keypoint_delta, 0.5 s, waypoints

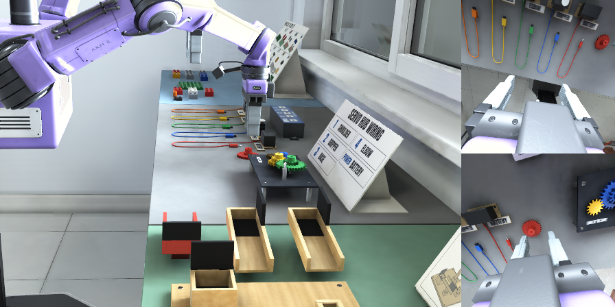R 66 340 1348, 0 100 0, 7 0 -100, 41. L -93 202 1577, 0 100 0, 16 0 -99, 94. Base. Camera 419, 1 29 96, 100 -4 0

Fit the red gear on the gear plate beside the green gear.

R493510517501500500504500500 L500500499 B500500500
